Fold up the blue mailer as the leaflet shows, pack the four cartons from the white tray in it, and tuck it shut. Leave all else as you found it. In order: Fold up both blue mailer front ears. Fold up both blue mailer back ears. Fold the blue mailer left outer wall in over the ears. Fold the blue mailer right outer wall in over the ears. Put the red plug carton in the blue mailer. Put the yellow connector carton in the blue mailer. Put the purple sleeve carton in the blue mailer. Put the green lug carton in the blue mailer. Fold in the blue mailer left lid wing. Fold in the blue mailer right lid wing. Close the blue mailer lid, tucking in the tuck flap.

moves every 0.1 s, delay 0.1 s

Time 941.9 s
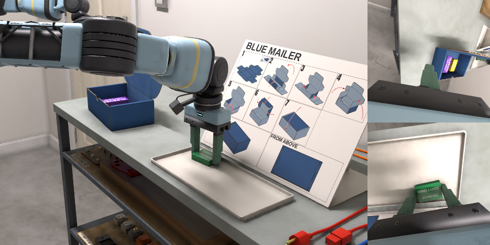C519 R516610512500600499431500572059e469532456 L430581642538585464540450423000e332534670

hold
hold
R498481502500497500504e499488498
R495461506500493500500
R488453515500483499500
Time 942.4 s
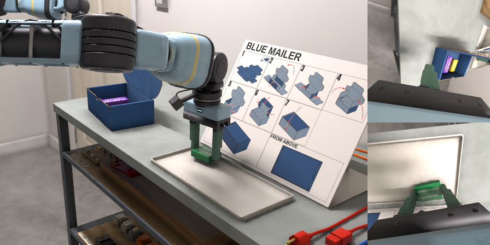C519 R515602513500600500428500569059e469528455 L430581642538585464540450423000e332534670

R480460522500471500500
R475470526500464501500
R471480526500460501500
R467489523500459501500e500492504
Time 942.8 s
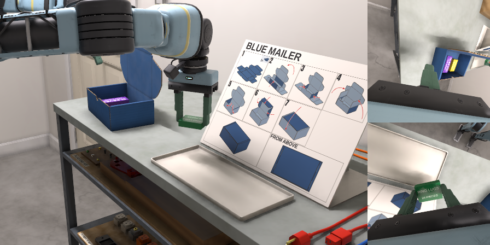C519 R505588523500600499403501525059e469523456 L430581642538585464540450423000e332534670

R465495519500459501500e500494503
R465498517500459501500e500497502
R465498518501459501500e501498505
R465499518501459501500e502499508
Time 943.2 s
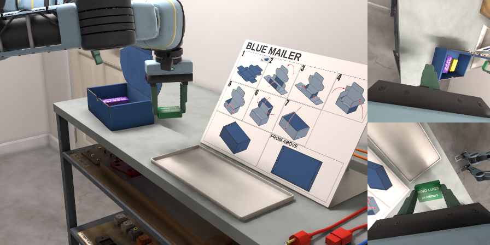C519 R490587531501600500407500464059e469521458 L430581642538585464540450423000e332534670

R465499518500458500500e502498510
R468498520500459500500e503499514
R472498523500459501500e504499520
R476501526500459501500e504498524
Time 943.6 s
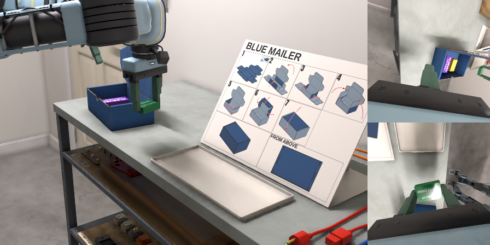C519 R475586540500600500446500416059e470520464 L430581642538586464540450423000e332534670

R481499530501459500500
R483500532500459500500
R484501533500460501500
R485500538500462501500
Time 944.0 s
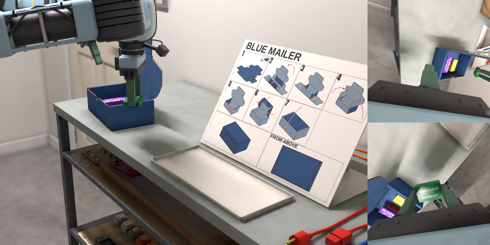C519 R467586554500600500505500400059e472520478 L430581642538585464540450423000e332534670

R486500543501466500500
R486502551501475500500e495501551
R486505556500484500500
R484513549500491499500
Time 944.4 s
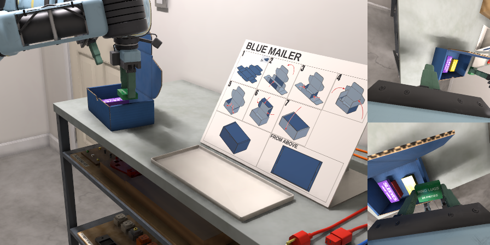C519 R461587575500600500543500410059e469522499 L430581642538586464540450423000e332534670

R484522538501496499500
R488532522
R494536509
R498526502
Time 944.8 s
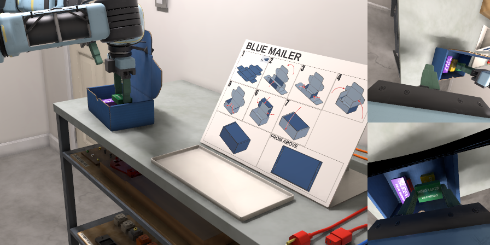C519 R456600586500600500546500411059e466529511 L430581642538585464540450423000e332534670

R500512500500500500516
R500504500
R500502500
hold
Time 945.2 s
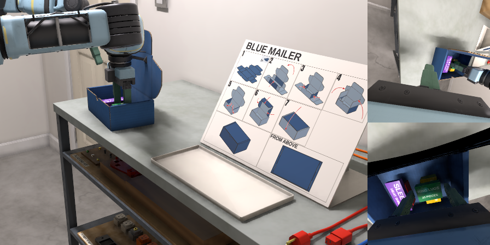C519 R456603586500600500546500411075e466531512 L430581642538585464540450423000e332534670

hold
hold
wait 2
R500478499
R500458498501500499491e500474493
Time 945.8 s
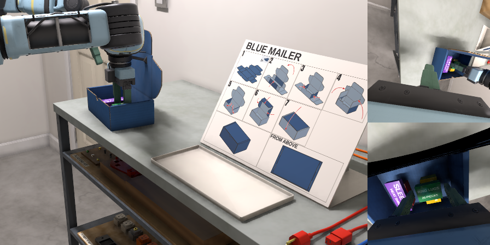C519 R456600586500600500546500411075e466530511 L430581642538585464540450423000e332534670

R499457492503500494500
R496471483505500489479
R496487475508500483500
R495496469511500477481
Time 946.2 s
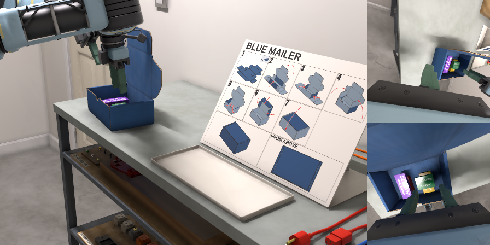C519 R455586580517598508546500411050e468518503 L430581642538585464540450423000e332534670

R493501465513500475500
R493502465513499476493
R494502474510499482500
R496501486506500489500
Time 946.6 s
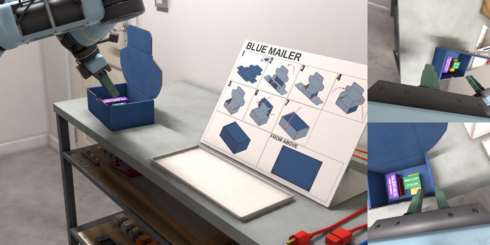C519 R452587566548584526547500412030e469514494 L430581642538585464540450423000e332534670

R499500495
hold
hold
R507511503 L520499507498502503500
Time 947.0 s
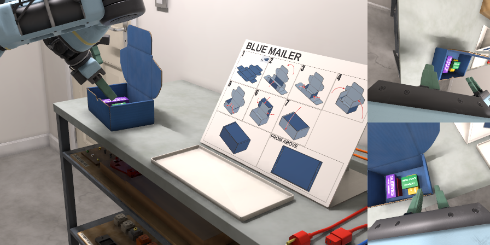C519 R452587564551582527546500411030e469514494 L430581642538585464540450423000e332534670

R513522507 L539498515496505507500
R518528508 L547499512496506509500
R518527509 L544498504496505508500
R512520506 L535497486498503505500
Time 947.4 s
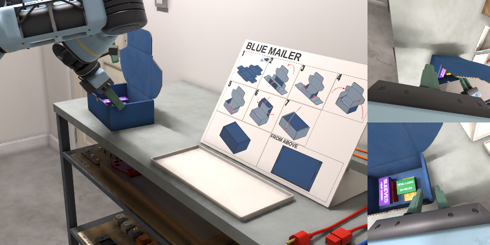C519 R459598568551582526546500411030e470521495 L448580646525586456540450423000e357535664

R505510503500500500470 L525498468499501502500
R502503501 L514499472e514496493
R501502500e500498501 L504500487
L490500493502498497500
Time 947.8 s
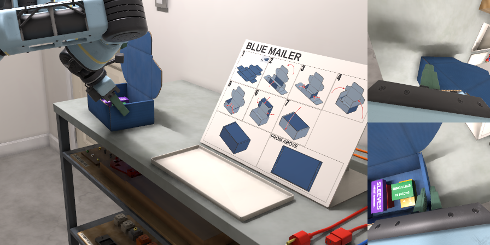C519 R460600569551582527546500411009e470522496 L455580636523587455540450423000e365534660

L477500486504496494500
L475499476505494491500
L482498468505493489500
L494499463505493488500
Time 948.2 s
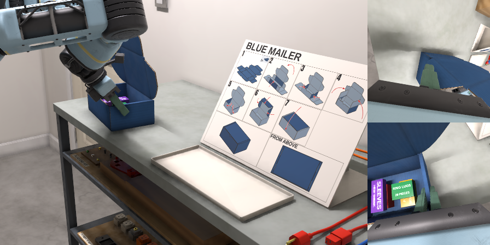C519 R460600569551582527547500412009e470522496 L446580628537586465541451423000e351533666

L505500461506493488500e499493500
L517500466508493489500e516490494
L526499473511494491500
L533500482514495492500
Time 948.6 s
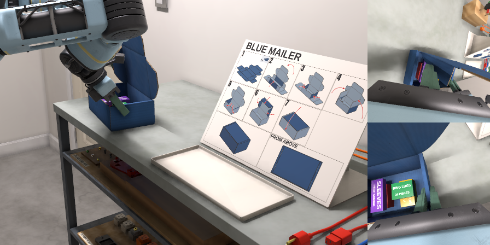C519 R460600568551582526545500411009e470522496 L451580614554582481541455421000e356529664

L536500493516495493500
L527499499511496495500
hold
hold
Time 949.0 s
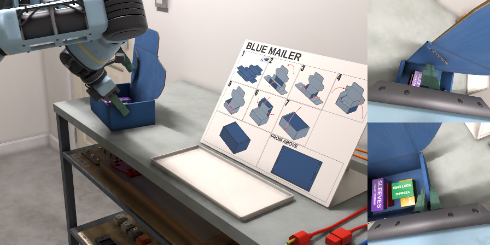C519 R460600568551582526545500411009e470522496 L462579612560580496543464417000e366527659

hold
L501501501
hold
L493501497
L473501487e489495505
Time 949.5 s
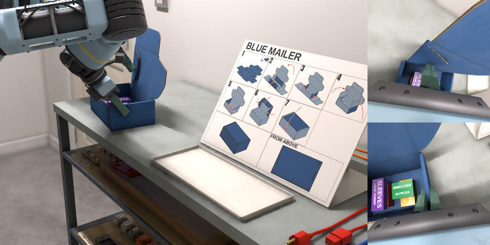C519 R460600569551582526545500411009e470522496 L461579612560580496543464417000e366528659

R499501501500499500521 L458501482502500501500
L455501485505500502500
L459506493509500503516
L465508502513499504500
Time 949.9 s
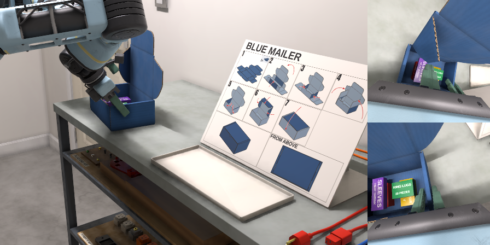C519 R460601569551582526546500411030e470522497 L445580606559581500544469415000e360526662

R496491497 L469510508516499505527e502490498
R484471489 L472511510517500506500e505491497
R479458484501500501496 L477514510515500505503e506496497
R489463482502499506500 L488520510510500503500e507504496
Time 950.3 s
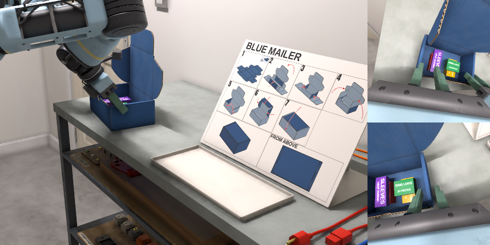C519 R456593566551582527546500411030e469515493 L432585609553583520545492411030e361523661

R505476481503499511492 L502526511506500502500
R520487481504498515500 L514532511
R528493482505498518495 L517530509
R530495483506498518500 L511518506
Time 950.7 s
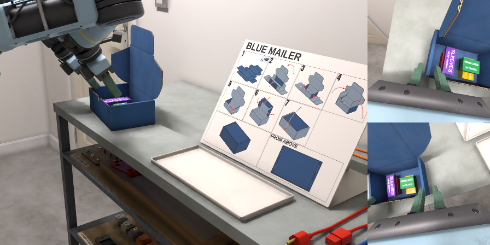C519 R459583558535588532547513413015e470514469 L434597614551582526546500411030e364530660

R530495484506498518494 L504507503500500500470
R533496488506497518500 L501502501
R538497497505496518492 L501502500
R544497508504495517500 L501501500
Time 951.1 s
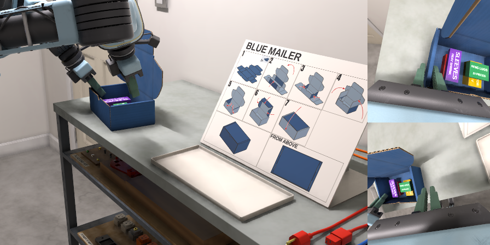C519 R473581552509591541544533417002e468521453 L436600615551582526546500411010e364531660

R545498518503494517500
R539499523503494516500
R528499528502495513500e509509540
R505499536501497508500e507504542
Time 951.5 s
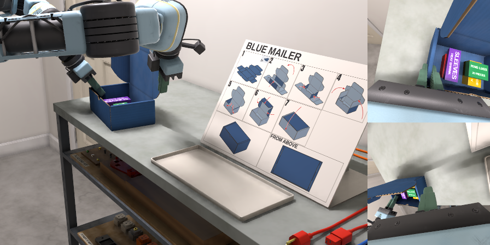C519 R491580560483588545541548422000e471526467 L436600615551582526546500411009e364531660

R484500536501499502500e503499528
R471500516502502496500e499493498
R466500498504505492500e496489476
R462501498505507490500
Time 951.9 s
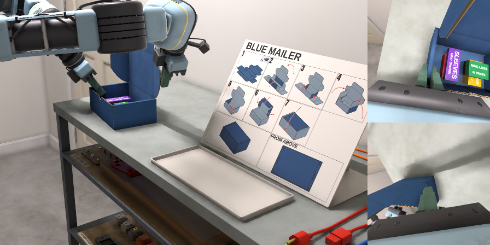C519 R484580570482587547540550423000e472524469 L435600616550582527547500412009e365531660

R464500508506508489500
R469500520507508488500
R476500529506507487500
R487500533503507486500
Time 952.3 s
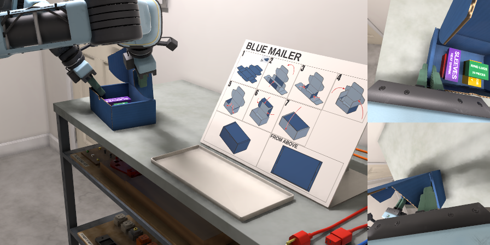C519 R470580575503583555540550423000e471518471 L436600615551582526546500411009e364531660

R499500535500506485500
R511499535497506483500e496487549
R517499529496505485500
R512499516498503491500
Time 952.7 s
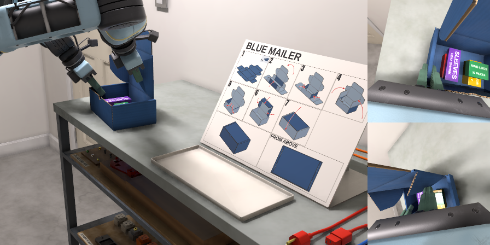C519 R471580589527580553543539419000e469513489 L436600615551582527547500412009e365531660

hold
hold
hold
hold
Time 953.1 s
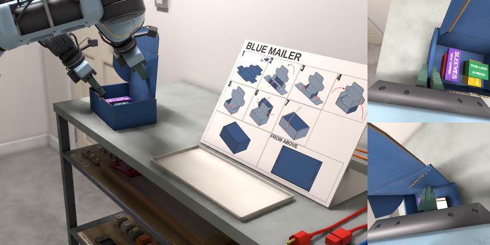C519 R473580591532580552543536417000e469513491 L436600615551582527547500411009e365531660

hold
R501501501
hold
R501501500
R501501500
hold
R500501500
R486495493
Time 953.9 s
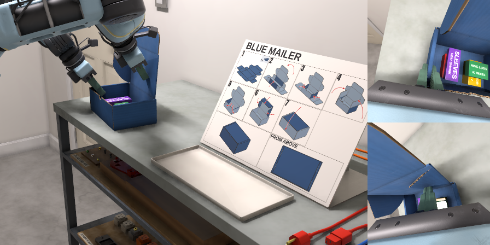C519 R473580591532579552543536417000e469513491 L436600615551582527546500411009e365531660

R466488483500500500511 L500501499500500500521
R461480482505504500500
R469476488512510501525
R482473497519516501500
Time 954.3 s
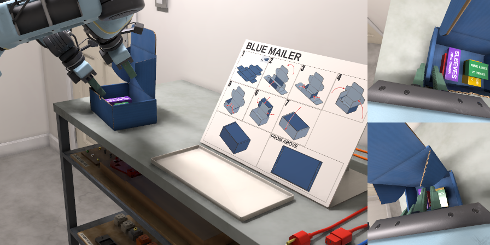C519 R461574585534577554540540418017e469510486 L436600615551582527547500412030e365531660

R492471504524521501520e501505502 L500499501
R497470507526523501500e501506510 L492484497e496487501
R497469508527524501519 L481464492500500500495e490475504
R499467509527524501500 L479460499495500502500e475476510
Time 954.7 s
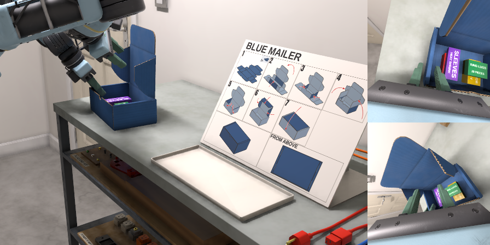C519 R457563586549559564518565426044e469512488 L434598615551582527546500411030e364529660

R501466511527524501508 L486471512487501505488e459486517
R507461517527524501500 L496484528479503507500e447497520
R513459522526524501506e489498538 L503496541474504509493
R521458526525523500500e483481536 L511501545472504509500
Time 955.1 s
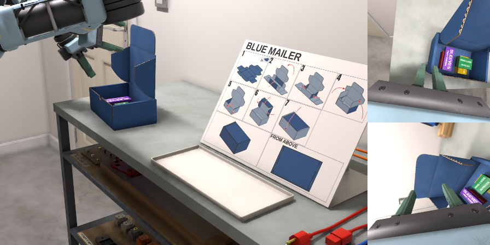C519 R459545592574532560492592461072e466514504 L428585621544589506544484412011e343524667

R526463527522520500500e479469530 L515504543471505509490
R531475524515513500500e481470520 L522505533475506507500
R535487521507506500500e489482509 L529507520480507506500
R535495519502502500500e496494504 L532509512483507506500
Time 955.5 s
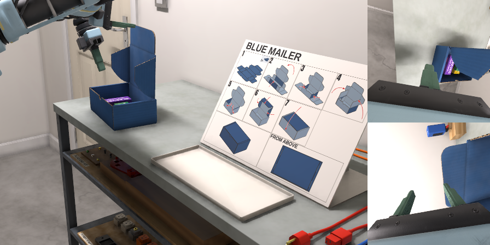C519 R470531604587517546486599491072e459503513 L436586637532589467541456420000e345531668

R523501511 L530508508486506505500
R508507504 L526508505489506504500
R499509500 L523506503490505503500
R498509499 L523506503490505503500
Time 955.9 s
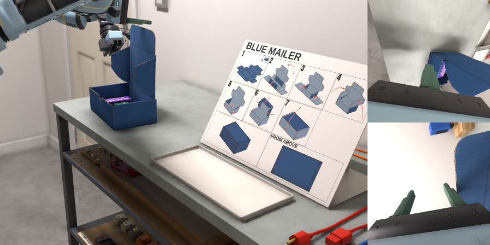C519 R478532608587517546485599492072e459504514 L449589640521582446537443427000e362538661

R498508498 L522507502491504503500
R497505498 L518507497494503502500
R494503497 L514505493496502502500
R492503496 L512505492496502502500
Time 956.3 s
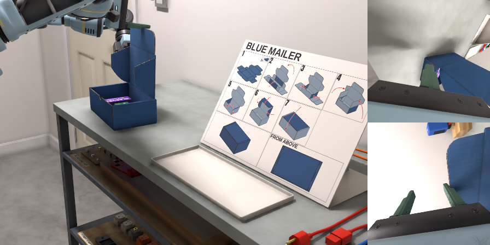C519 R477534607587517546485599492071e459505514 L457591640515575436535435432000e377543651

R493503496 L512505492496502501500
R494504497 L513505492496502501500
R493505496499500501500 L512506487496502501500
R491507495499500502500 L512507478496502501500
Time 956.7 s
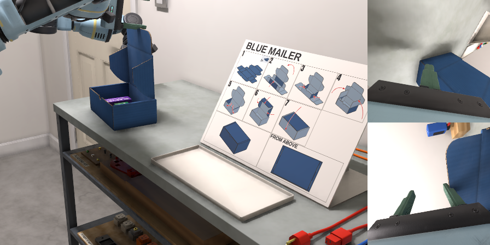C519 R473535605587516546486599492070e459505514 L462593636511571430534431436000e389546638

R490508495499500502500 L511507474496502500500e525507462
R490510495498500502500 L511507471496502500500e518506470
R488514494498500503500e497496503 L510508468496502500500e503507493
R487519493498500504500e494491504 L509507465496502500500e491508512
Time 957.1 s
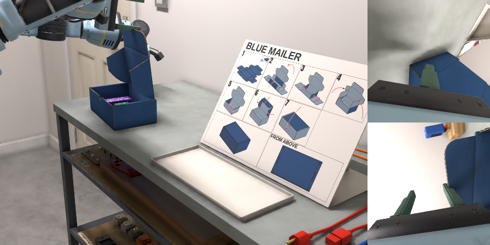C519 R469536603587518545484598492069e458504515 L467596624509566426532427439000e395549628

R487523494497500504500e496496505 L503504470e482506526
R489526495496499505500e500505505 L497503476e479505532
R492524496497500505500 L495500485499500500500e483501524
R491521496497500506500 Le492500511
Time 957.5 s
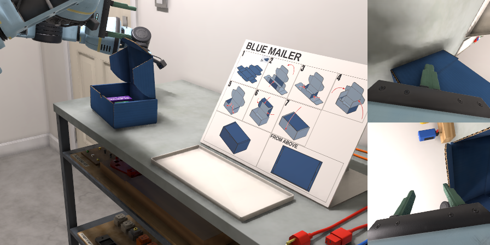C519 R463543600586525545478597488071e457503516 L467598612507564424531426440000e388551638

R492517496498500505500
hold
R499504500
hold
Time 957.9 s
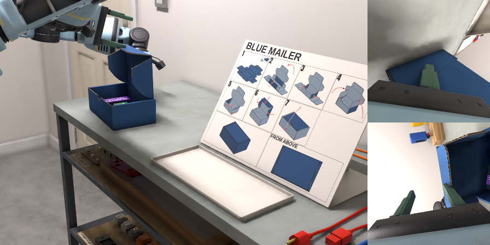C519 R461548598584530544473595486071e458505517 L467598611508564423531426441000e388551638

hold
R495509497496500507500
R489515494493500513500
R488520494492500516500
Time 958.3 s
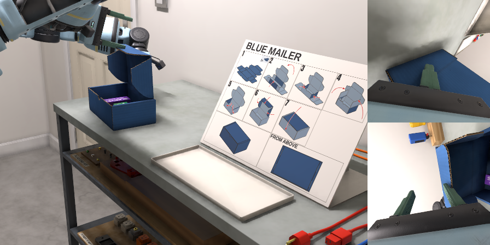C519 R459550598582537543467593483071e459506516 L467598611508564423531426441000e388551639

R489523495491500516500
R490526495491500516500
R491527496492500516500
R493529497493500515500
